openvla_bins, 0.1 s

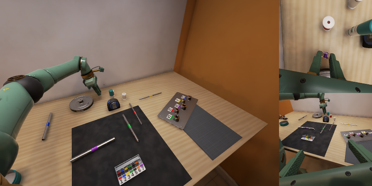R 285 176 191, -67 -10 73, 63 -60 49, 110. L -269 -5 720, 25 75 62, 26 56 -78, 20. Base. Camera 471, 0 -81 -59

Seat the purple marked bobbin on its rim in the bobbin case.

128 128 128 128 128 128 255 127 122 124 128 128 128 36 128 128 128
